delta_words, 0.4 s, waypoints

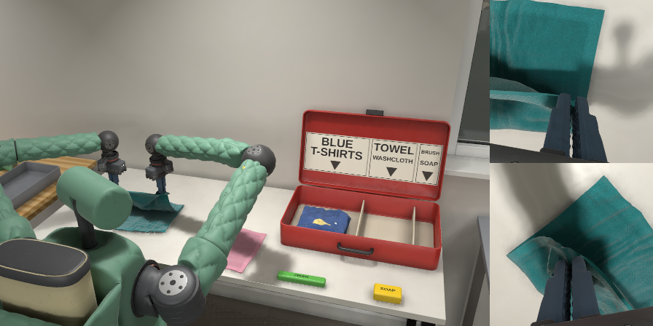R -373 994 1769, 0 100 0, -64 0 -77, 4. L -577 988 1802, 0 100 0, -93 -1 37, 5. Base. Camera 1146, -1 44 90, 100 3 0

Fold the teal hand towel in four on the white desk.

R left 9 down 33 near 30 cw 4 close 4 L left 10 down 35 near 34 ccw 3 open 1 B500500500
